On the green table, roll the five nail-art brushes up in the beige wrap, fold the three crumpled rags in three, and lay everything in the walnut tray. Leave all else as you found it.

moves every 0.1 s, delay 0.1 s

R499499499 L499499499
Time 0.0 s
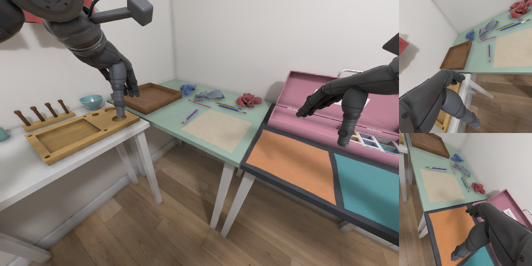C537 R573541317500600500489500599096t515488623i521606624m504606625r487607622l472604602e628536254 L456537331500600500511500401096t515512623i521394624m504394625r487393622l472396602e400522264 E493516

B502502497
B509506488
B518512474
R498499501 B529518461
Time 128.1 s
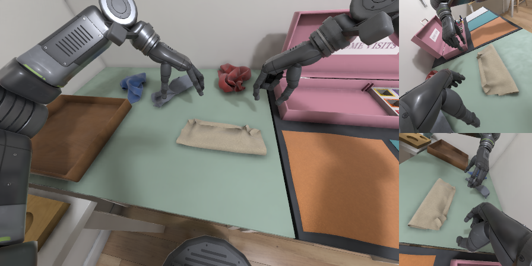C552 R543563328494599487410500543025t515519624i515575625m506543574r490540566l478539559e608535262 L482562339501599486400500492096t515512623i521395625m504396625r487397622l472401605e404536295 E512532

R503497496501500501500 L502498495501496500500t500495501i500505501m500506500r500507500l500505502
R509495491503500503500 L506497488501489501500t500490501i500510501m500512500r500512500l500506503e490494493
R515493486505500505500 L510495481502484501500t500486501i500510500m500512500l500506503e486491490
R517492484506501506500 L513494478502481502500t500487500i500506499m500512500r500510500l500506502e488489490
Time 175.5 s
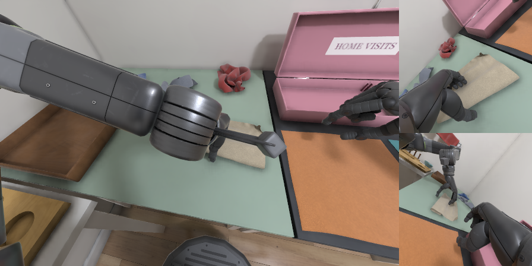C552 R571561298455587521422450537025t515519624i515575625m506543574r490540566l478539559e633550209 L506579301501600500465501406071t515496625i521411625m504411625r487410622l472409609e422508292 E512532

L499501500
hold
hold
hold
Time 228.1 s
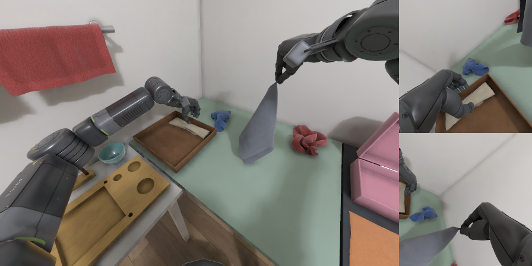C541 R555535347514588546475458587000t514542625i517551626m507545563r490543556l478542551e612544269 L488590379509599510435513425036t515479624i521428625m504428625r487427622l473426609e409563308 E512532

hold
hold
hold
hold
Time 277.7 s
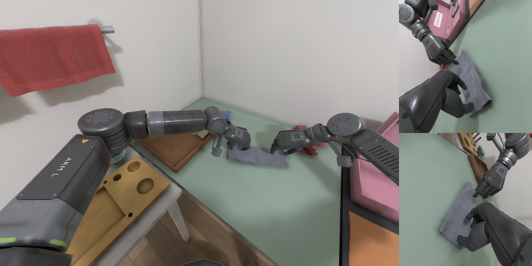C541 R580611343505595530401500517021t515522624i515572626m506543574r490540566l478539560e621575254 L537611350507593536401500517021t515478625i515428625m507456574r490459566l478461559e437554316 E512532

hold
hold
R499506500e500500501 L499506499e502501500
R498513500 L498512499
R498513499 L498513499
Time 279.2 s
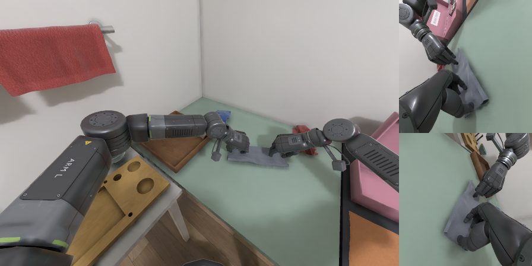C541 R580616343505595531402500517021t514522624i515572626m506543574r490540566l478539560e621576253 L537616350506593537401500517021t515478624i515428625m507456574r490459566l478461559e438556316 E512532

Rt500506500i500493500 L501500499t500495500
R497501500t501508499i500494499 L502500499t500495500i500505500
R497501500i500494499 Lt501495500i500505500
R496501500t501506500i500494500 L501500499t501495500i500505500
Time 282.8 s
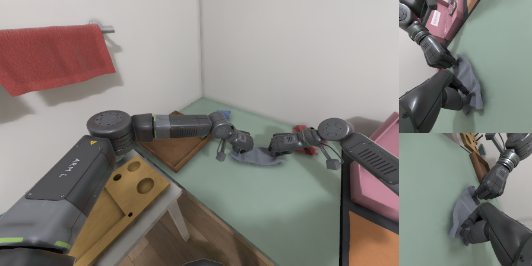C541 R576616344505595530402500517000t513537625i517551626m506545563r490543556l478542551e620577255 L541616349506593537401500517000t514462625i516447626m507455563r490457556l478459551e441555316 E512532

R498488499 L499488499
R499484499 L499484499
R499479499 L499479499
R499476499 L499477500e501487500
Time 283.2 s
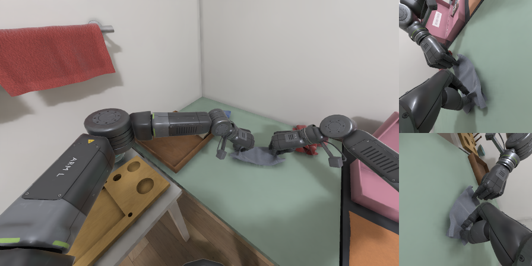C541 R576612343505595530401500517000t513537625i517551626m506545563r490543556l478542551e620575255 L541612349507593537401500517000t514462625i516447626m507455563r490457556l478458551e441554316 E512532

R499483500 L499483500
hold
hold
hold
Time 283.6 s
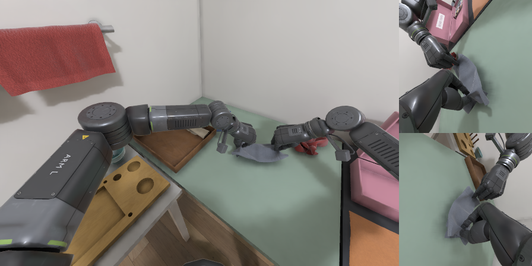C541 R576606344505595530402500517000t513537625i517551626m506545563r490543556l478542551e620573256 L541606349506593537401500517000t514462625i516447626m507455563r490457556l478458551e440550316 E512532

hold
hold
R499489499 L499489499
R499479499 L499479499
R499469499e500486505 L499470499
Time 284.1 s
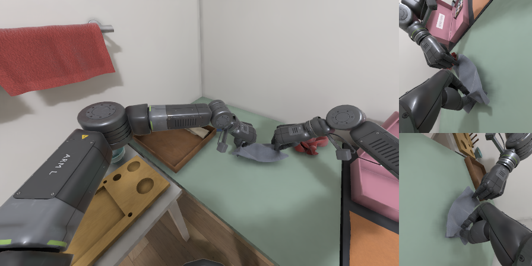C541 R576602344505595530401500517000t513537625i517551626m506545563r490543556l478542551e620572256 L541602349506593537401500517000t514462625i516447626m507455563r490457556l478458551e440548316 E512532

R498469499e499486506 L499470499
R499472499e499487505 L499472499
R499478499 L499477499
R499487499 L499487499
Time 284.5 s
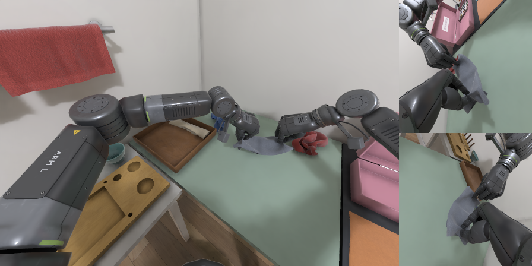C541 R576592344505595530402500517000t513537625i517551626m506545563r490543556l478542551e620567258 L541592349507593537401500517000t514462625i516447626m507455563r490457556l478458551e440544315 E512532

hold
R499498500
R499498500
hold
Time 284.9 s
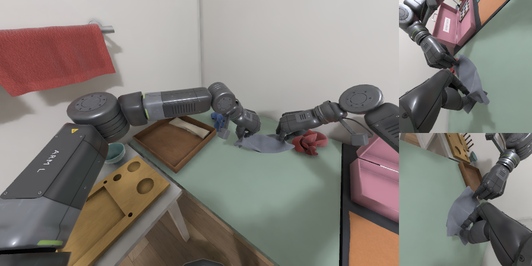C541 R576591344505595530401500517000t513537625i517551626m506545563r490543556l478542551e620566258 L541591349506593537401500517000t514462625i516447626m507455563r490457556l478458551e440543315 E512532

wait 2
R491499500500501500500 L491499502500501501500
R482499501500502500500 L482499504501502501500
R472499502500503500500 L473499505501503502500
R467499502500504499500 L468499506501504503500
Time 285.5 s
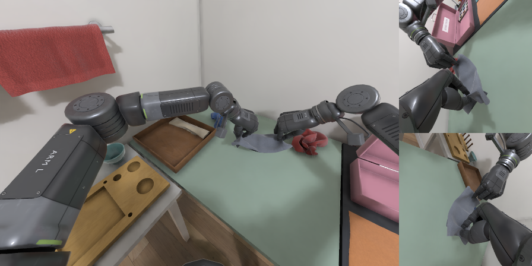C541 R573591344505595530402500518000t513537625i517551626m506545563r490543556l478542551e619567259 L538591350506593537402499518000t514462625i516447626m507455563r490457556l478458551e438544315 E512532

R461499502500505500500 L463499507501505504500e476501497
R456499502500506500500 L458499508502506504500e473501496
R451499503500506500500 L453499509502507504500e469502494
R447499502501507500500 L450500509502507505500e467505492
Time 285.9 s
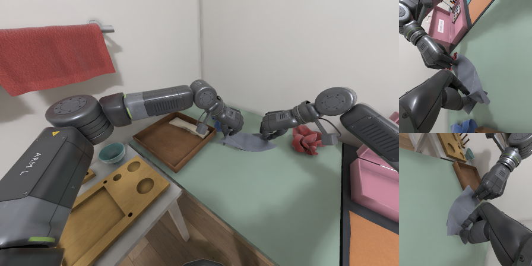C541 R557591345508595529403500526000t513537625i517551626m506545563r490543556l478542551e614567266 L522591353504592539404493526000t514462625i516447626m507455563r490457556l478458551e424544313 E512532

R443500502501507500500 L446501510502507505500e467505491
R440500502500508500500e473495526 L444501510502508506500e467504489
R438500502500508500500 L443500511503508506500e469504488
R438500502500509500500 L442500510503508506500e470504487
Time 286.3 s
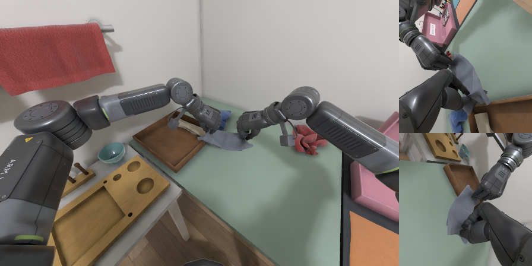C541 R538591346511595529406500534000t513537625i517551626m506545563r490543556l478542551e607566273 L504592357502591541407487534000t515462625i516447626m507455563r490457556l478458551e414545310 E512532

R439501501501509500500 L443501510503509507500e474504488
R440501502501509500500 L444501510502509507500e477503488
R441500502501509501500 L447501511503509507500e480503489
R443500502500509501500 L449501510503509507500e482503489
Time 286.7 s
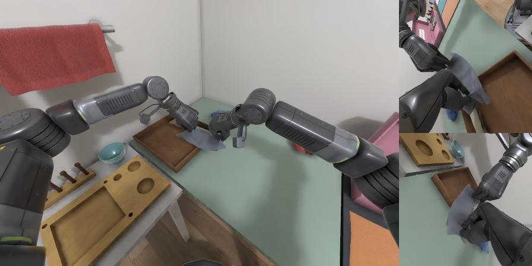C541 R511592347515595527411501546000t513537625i517551626m506545563r490543556l478542551e588563286 L479592362500589545414477545000t515462625i516447626m507455563r490457556l478458551e401547303 E512532

R448501501500509500500 L453502510503509507500e487501492
R451500502501509500500 L457500510503509507500
R457502502501509500500 L463502510502508507500
R462501503500508501500 L467501510502507506500
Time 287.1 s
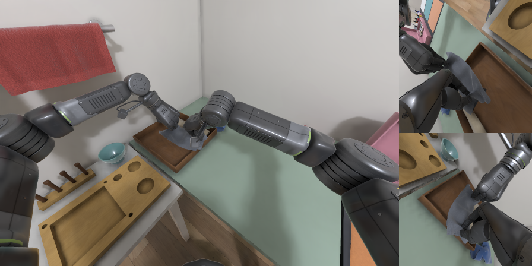C541 R490593348518595525418501557000t513537625i517551626m506545563r490543556l478542551e570562292 L461593367498587549422468554000t515462625i516447626m507455563r490457556l478458551e397548300 E512532

R466500503500506500500e464490506 L471501510502505504500
R471500504e470483504 L475500509501503503500
R475500504501501500500e476480502 L479500509
R480500504e480484501 L484500508
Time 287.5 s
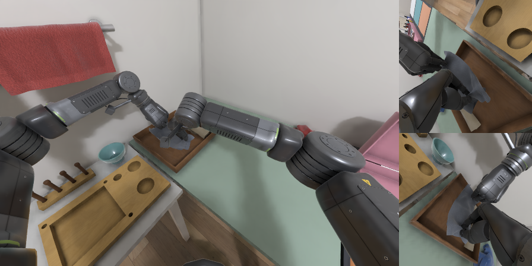C542 R478594350520595523422501562000t513537625i517551626m506545563r490543556l478542551e560558294 L450594370497586551427463558000t516462625i516447626m507455563r490457556l478458551e395548299 E512532

R485500504e483488500 L487501507
R489500505e485491500 L490500506
R492499504e488492500 L492499504
R495501503e491495500 L495501503
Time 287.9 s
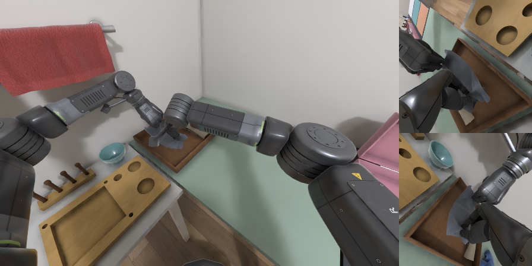C541 R472595352520595524422501563000t513537625i517551626m506545563r490543556l478542551e553553294 L444595374496586550427463558000t516462625i516447626m507455563r490457556l478458551e396549299 E512532

R498507503e494501500 L498507503501500500500
R502516503e498508500 L502515504
R506524505 L505523505
R508525508 L508525507
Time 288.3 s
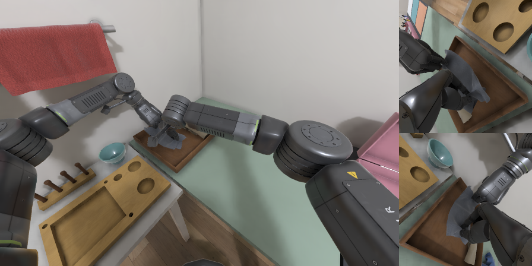C541 R470598354520595524422501563000t513537625i517551626m506545563r490543556l478542551e552552294 L443598376497586551427463558000t516462625i516447626m507455563r490457556l478458551e396550300 E512532

R511524510 L510523510
R511520511 L512520512
R512517512 L513516513
R512515513 L513514513
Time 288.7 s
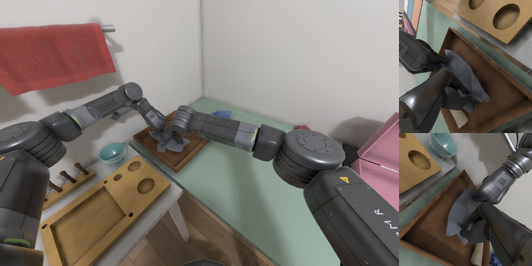C541 R474608358520595524422500563000t513537625i517551626m506545563r490543556l478542551e553559294 L447609380496586551428463558000t516462625i516447626m507455563r490457556l478458551e402555304 E512532

R513512514 L512510513e522503513
R513509514 L512508513
R512505512 L511503512
R510503510 L510503509
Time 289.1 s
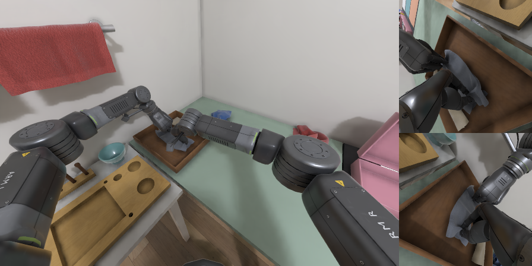C541 R479613364520595524422501563000t513537625i517551626m506545563r490543556l478542551e553562293 L451613386497586551427463558000t516462625i516447626m507455563r490457556l478458551e410556308 E512532

R507502507 L507500506
R504501503 L505499503
L503499501
R502499499 L501499500
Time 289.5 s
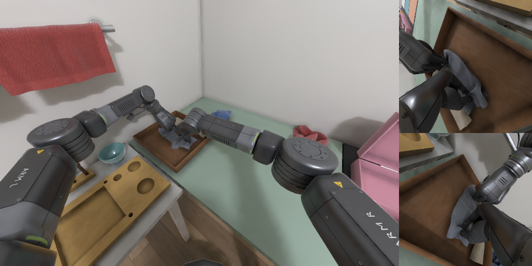C541 R481614367520595524422500563000t513537625i517551626m506545563r490543556l478542551e553563293 L454614389497586551427463558000t516462625i516447626m507455563r490457556l478458551e414557310 E512532

hold
R501499499
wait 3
R502499498 L502498498
hold
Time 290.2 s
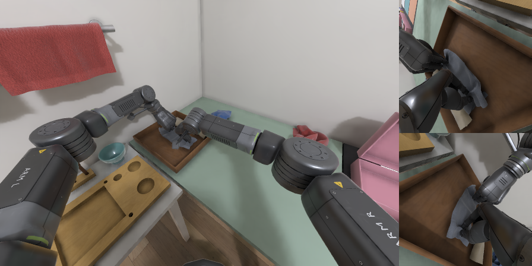C541 R481614367520595524422500563000t513537625i517551626m506545563r490543556l478542551e553563294 L454614389497586551427463558000t516462625i516447626m507455563r490457556l478458551e414557310 E512532

hold
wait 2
R503499499 L500498500
R505500499t504519492i503484492m500499502r500499502l500499501 L500498502t501482492i503518492m500500503r500501502l500501501
R506500499t502500498i499504499m500498507r500499503l501499503 L501497503t500501498i500498499m500501506r500501504l501502505
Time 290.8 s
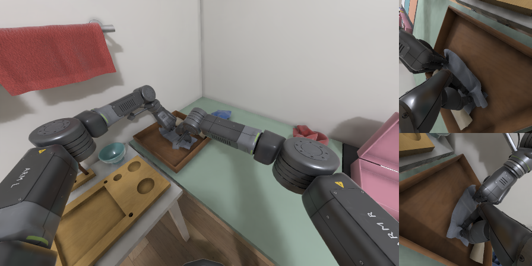C541 R481614367520595524422500563000t513537625i517551626m506545563r490543556l478542551e554563294 L454614389496586551427463558000t516462625i516447626m507455563r490457556l478458551e414557310 E512532

R505500499t502487499i498520500m500500508r500498508l501497506 L501498503t499514499i498484499m500501510r500503507l501502505
R504500499t502483500i499520500m500500505r500499505l501498507 L499498502t499517500i496481499m500501508r500502508
R504499498t501484501i499518500m500500502 L498497502t499515500i496483499m500500506r500501505
R503499496t500493501m500500502r500500502 L498497501t500506500i498492500r500500502l500500502
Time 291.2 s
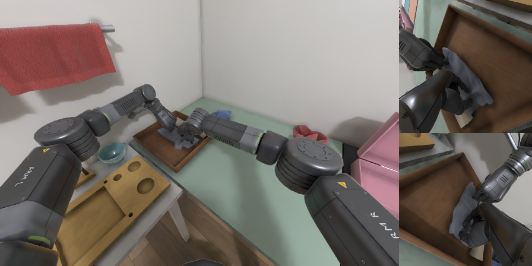C541 R483615367520595524422500563016t515525624i515569625m506544571r490541563l479539558e556563293 L453613391497586551427463558015t515475624i516433625m507457573r490460564l478460556e416557311 E512532

R503499496t500499500r500500502l500500501 L499498500t500501500i498495500r500500501
R503499497i500499500m500500503r500500502 L498498500r500500501
R504498497m500499502r500500502 L498498501l500500502
R504498497i500497500 L498498501
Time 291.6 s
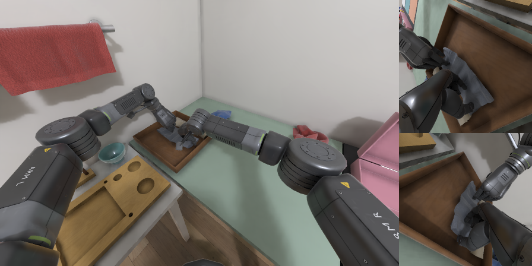C541 R484615366520595524422500563022t515522624i515574625m506544573r490541564l478539559e557563293 L453613391497586551427463558022t515478624i514427625m507456575r490460565l478460558e417557311 E512532

R503498497r500499501 L499497501
Li501501501l501501501
R501498498 L500497499
R502495497 L500495498i501502500
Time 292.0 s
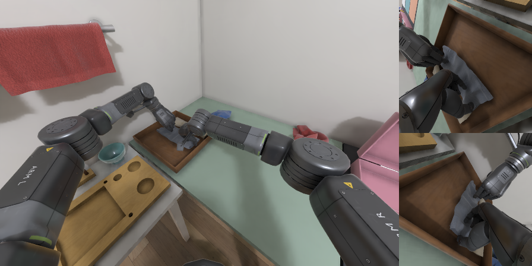C541 R485615366520595524422500563020t515522624i515571625m507543574r490540566l478539559e558563293 L452612392497586551428463558022t515478624i515426625m507456575r490460566l478461560e418556311 E512532

R504490496 L500490498i500502500
R506484495 L501483498
R507479494 L501478498
R508473493 L501473498
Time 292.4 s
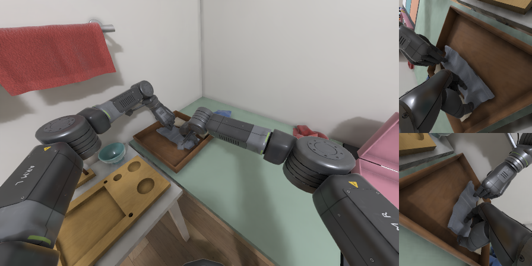C541 R487611364520595524422500563020t515522624i515571625m507543574r490540566l478539559e561561293 L452608392497586551428463558021t515478624i515428626m507456575r490460566l479461560e417554311 E512532

R509471492 L500472499
R506480494 L500480499
hold
R501499499 L501498498
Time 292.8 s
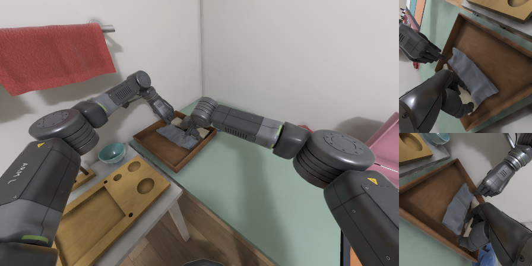C541 R489602362519595524422500563020t515522624i515571625m507543574r490540566l478539559e565557293 L452600392497586551427463558021t515478624i515428626m507456575r490460566l479461560e418551311 E512532

hold
hold
hold
R508496504500501501500
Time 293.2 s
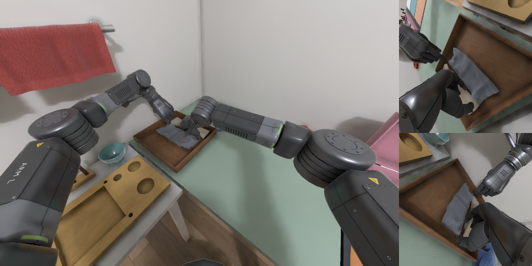C541 R489602362520595524422500563020t515522624i515571625m507543574r490540566l478539559e565557293 L452600392497586551427463558021t515478624i515428626m507456575r490460566l479461560e418551311 E512532

R514493511500502503500t501511498i501490498m500500499r500500499l500500499
R522491519501503504500t500501500i500499500m499500500r500501500l501500500
R526492523501503505500t501509498i501492498r500500499 L501499499
R532493527501504505500t502520494i503481494m500500497r500500497l501501498
